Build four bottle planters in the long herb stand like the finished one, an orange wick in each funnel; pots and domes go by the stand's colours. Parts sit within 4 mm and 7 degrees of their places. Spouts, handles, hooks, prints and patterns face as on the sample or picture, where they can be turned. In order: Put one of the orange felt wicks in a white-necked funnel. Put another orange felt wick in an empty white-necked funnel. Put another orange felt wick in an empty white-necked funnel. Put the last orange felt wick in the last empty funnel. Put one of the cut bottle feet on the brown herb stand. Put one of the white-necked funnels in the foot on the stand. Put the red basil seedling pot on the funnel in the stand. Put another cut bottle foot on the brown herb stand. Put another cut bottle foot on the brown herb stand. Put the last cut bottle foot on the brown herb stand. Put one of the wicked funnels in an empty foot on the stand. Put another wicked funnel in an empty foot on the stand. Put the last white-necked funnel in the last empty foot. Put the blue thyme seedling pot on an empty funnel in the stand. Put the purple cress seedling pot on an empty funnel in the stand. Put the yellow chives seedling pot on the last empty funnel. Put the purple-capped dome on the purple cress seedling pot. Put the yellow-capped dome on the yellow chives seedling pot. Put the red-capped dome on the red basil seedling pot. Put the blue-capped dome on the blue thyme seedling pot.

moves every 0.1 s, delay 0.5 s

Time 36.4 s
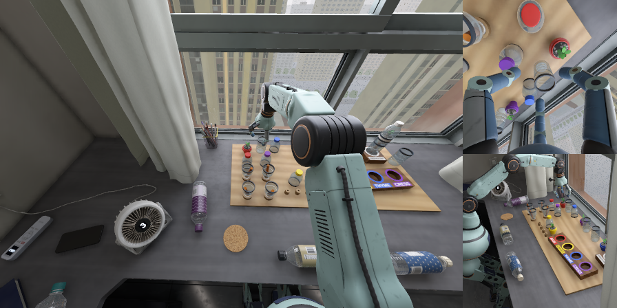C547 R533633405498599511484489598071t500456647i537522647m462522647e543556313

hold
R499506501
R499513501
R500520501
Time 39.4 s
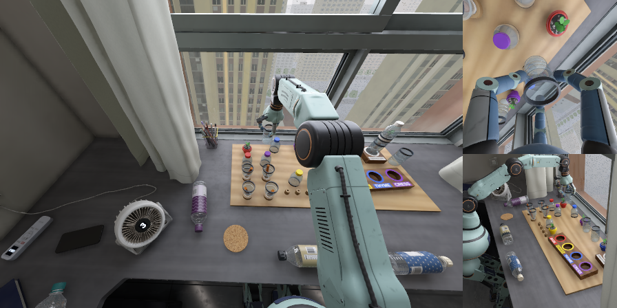C547 R544625409499599514490486598051t500467646i529517646m471517646e548556313

R547510470
R547510470
R547510471
R547509471
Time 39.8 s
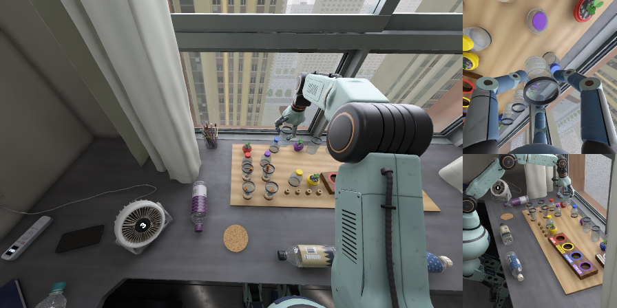C547 R563621397499599514490486598051t500467646i529517646m471517646e556541303

R547510470
R546510470
R546512470
R544514473
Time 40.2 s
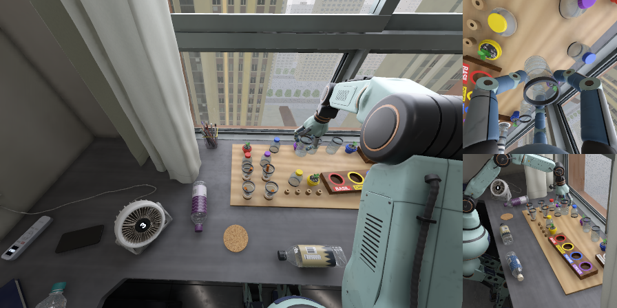C547 R581625386499599514490486598051t500467646i529517646m471517646e564535296

R540516475m505495498
R532516480
R521514487
R510510493
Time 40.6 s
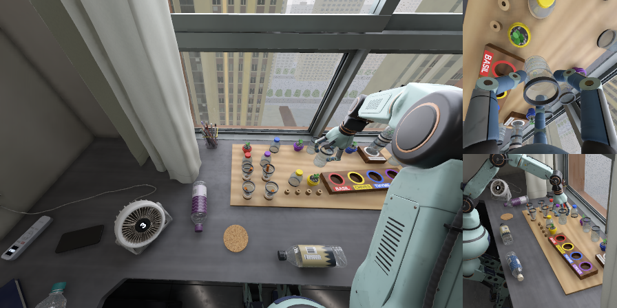C547 R604630372499599514490486598051t500467646i529517646m471517646e571532291

hold
hold
R500500500
hold
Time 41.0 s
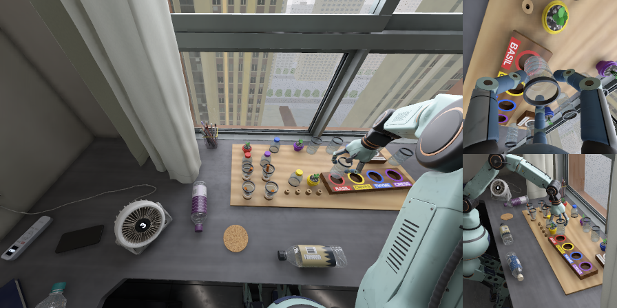C547 R621637361499599514490486598051t500467646i529517646m470517646e579533289

R500503501
R501508501
R501512501t500504499i495496498m506497498
R501515501
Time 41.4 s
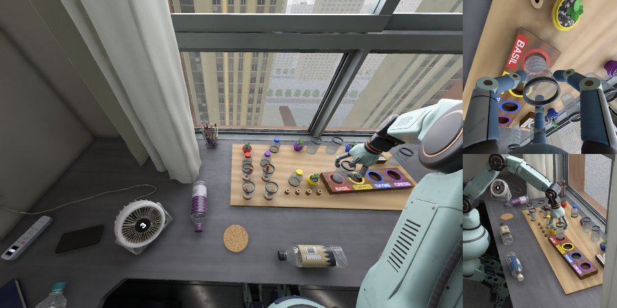C547 R624639359499599514490486599051t500467646i529517646m470516646e581534289

R500515501
R499514500
R499510500
R500505500
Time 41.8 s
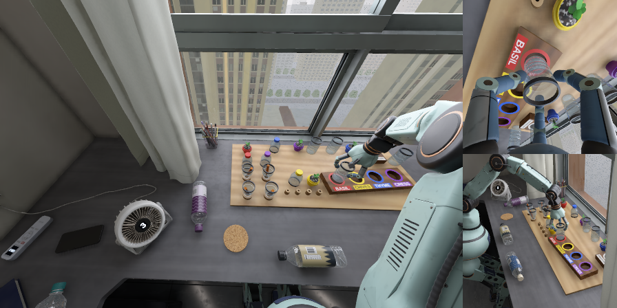C547 R625641360499599514490486599051t500467646i529517646m470516646e581535290

hold
hold
R500501500t500504499i496497499m503498499
R500502500t500501500i499499500m501499500
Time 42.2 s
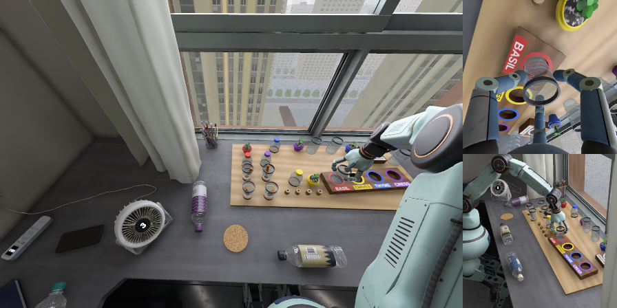C547 R624647360499599514490486599051t500467646i529516646m471517646e582537292

Rt500499500i501501500m499501500
R500500501t500497500i503502500m498502500
R500494501t500495500i505503500m496503500
R499485500t500490500i508505500m492505500
R498473499500499500500t500492500m494504500
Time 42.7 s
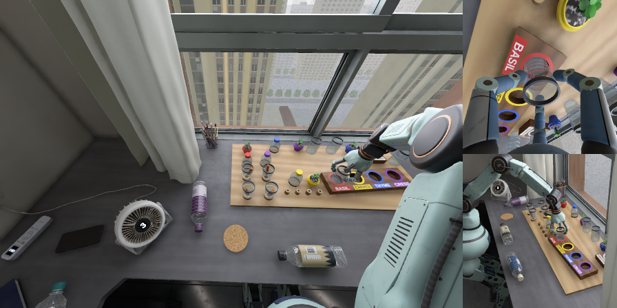C547 R625648360499599514490486599051t500467646i529516646m471517646e583538292

R494465498t500495500
R483468497499499500500t500499500
R471476495
R460487494498498500500
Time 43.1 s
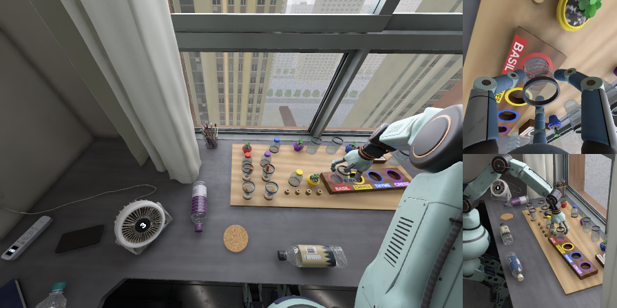C547 R624648360499599514490486599057t500463647i531517646m468518646e582538292

R452497493498497500500
R448502494498497500500
R447502495498497500500
R448502497498497500500
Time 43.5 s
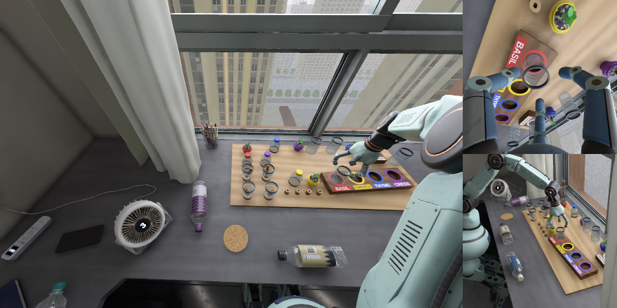C547 R621635359499599514489486598071t500456647i538521646m463522646e578531288

R447503498498497500500
R448503500498497500500
R448502502498497500500
R447502503498497501500
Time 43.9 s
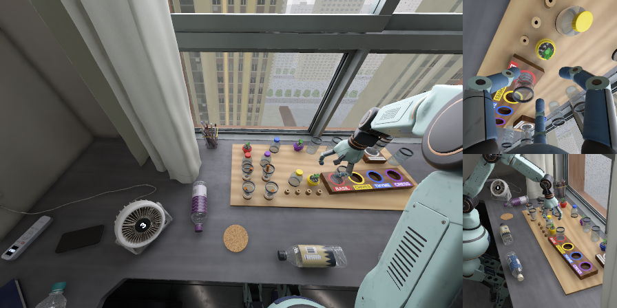C547 R601632356499599511486489598071t500456647i538521646m463522646e568524283

R447502504498497501500
R447503505498497500500
R448503507498497500500
R448503509498497501500
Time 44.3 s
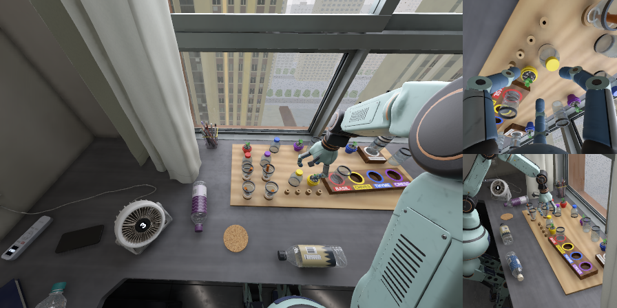C547 R579633355500600509481492598071t500456647i538521646m463522646e559521280

R449503510498497501500
R448504512498497500500
R450506512498498500500
R455508512499498500500
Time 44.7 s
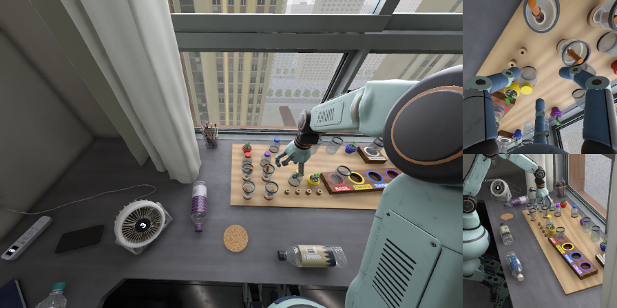C547 R555634356500600506477495597071t500456647i538521646m463522646e552521281

R461510512499498501500
R472511509499498501500
R484511505
R493507503
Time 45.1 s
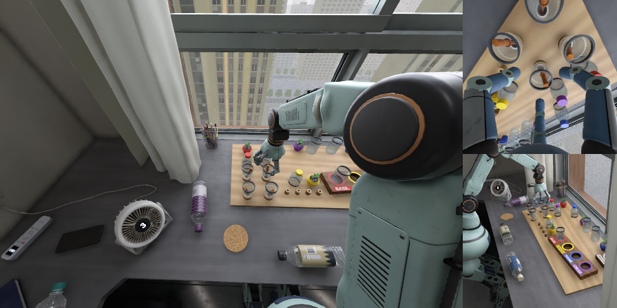C547 R533635360500600502473498596071t500456647i538521646m463522646e544525286

hold
hold
hold
R500508499
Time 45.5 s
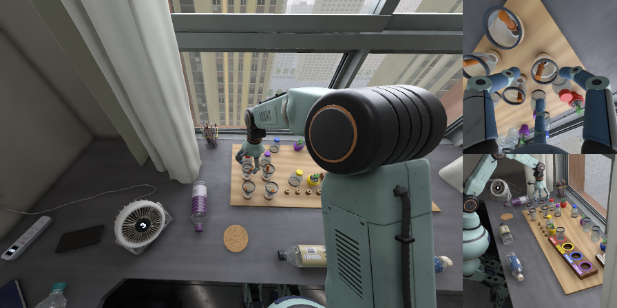C547 R516639364500600500470500595071t500456647i538521646m463522646e537531293

R500515499
R500519500
R500517500
R500511500
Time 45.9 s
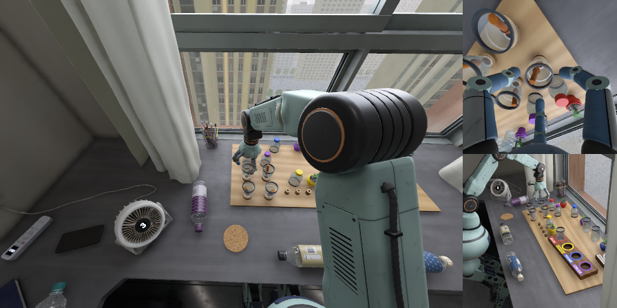C547 R514641365500600500470500595071t500456647i538521646m463522646e536532294

hold
hold
hold
Rt500512500i490495500m510494500
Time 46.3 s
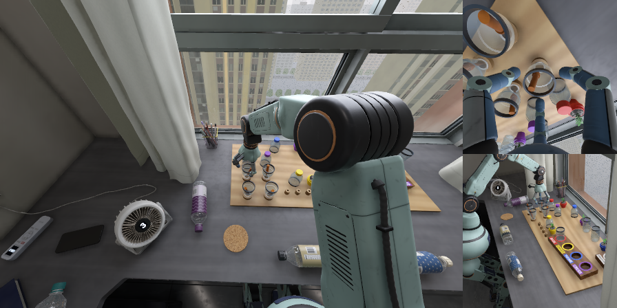C547 R514646364500600500470500595071t500456647i538521646m463522646e535534296

hold
Rt500511500i490495500
Rt500503499i495497499
Rt500503499i496497499m505497499
hold
